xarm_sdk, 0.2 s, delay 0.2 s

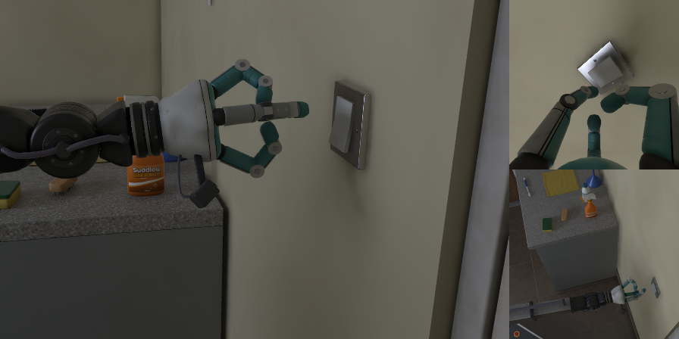R 667 -738 1260, 64 -76 12, 75 58 -33, 10, tips 0 -1 147, 16 9 109, -16 9 108. Camera 38 -1040 1414, 83 46 -31, 50 -87 3
arm.set_servo_cartesian([667.2, -738.4, 1260.0, -70.0, 69.7, -121.2])
arm.set_gripper_position(58)
arm.move_thumb(0.0, -0.9, 147.1)
arm.move_index(16.4, 9.4, 108.6)
arm.move_middle(-16.2, 9.4, 108.1)

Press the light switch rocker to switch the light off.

arm.set_servo_cartesian([610.5, -681.2, 1260.7, -70.0, 69.7, -121.7])
arm.set_gripper_position(57)
arm.move_thumb(0.0, 0.0, 146.5)
arm.move_index(16.5, 9.5, 108.7)
arm.move_middle(-16.7, 9.5, 108.5)
